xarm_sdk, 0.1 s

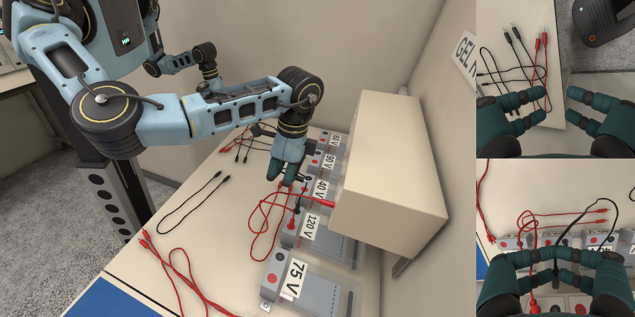R 545 -294 191, 0 0 -100, 42 91 0, 0, tips 19 -4 106, 19 5 106, -19 10 107, -19 -10 107. L 332 164 132, 22 -10 -97, -84 48 -24, 24, tips 19 20 109, 19 -20 109, -19 -20 109, -19 21 109. Base. Camera 466 -704 580, -6 78 -63, 100 6 -2
right.set_servo_cartesian([544.9, -294.1, 191.0, 180.0, 0.2, 155.2])
right.set_gripper_position(0)
right.move_thumb(18.6, -4.2, 105.9)
right.move_index(18.6, 5.2, 105.9)
right.move_middle(-18.6, 10.1, 106.5)
right.move_ring(-18.6, -9.8, 106.9)
left.set_servo_cartesian([332.2, 164.0, 131.6, -166.2, 1.1, -119.4])
left.set_gripper_position(181)
left.move_thumb(18.6, 20.3, 109.0)
left.move_index(18.6, -19.8, 109.2)
left.move_middle(-18.6, -20.5, 109.2)
left.move_ring(-18.6, 20.5, 109.2)
base.move(0.0, 0.0, 0.0)

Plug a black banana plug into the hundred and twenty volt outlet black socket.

right.set_servo_cartesian([576.0, -313.5, 184.6, 180.2, 0.5, 157.3])
right.move_thumb(18.6, 8.7, 94.1)
right.move_index(18.6, -14.3, 85.0)
right.move_middle(-18.6, -10.7, 85.3)
right.move_ring(-18.6, 11.9, 84.6)
left.set_servo_cartesian([332.3, 164.2, 131.5, -166.2, 1.1, -119.4])
left.move_thumb(18.6, 20.4, 109.0)
left.move_index(18.6, -19.8, 109.3)
left.move_middle(-18.6, -20.5, 109.3)
left.move_ring(-18.6, 20.5, 109.3)
base.move(-0.1, 0.0, 0.0)
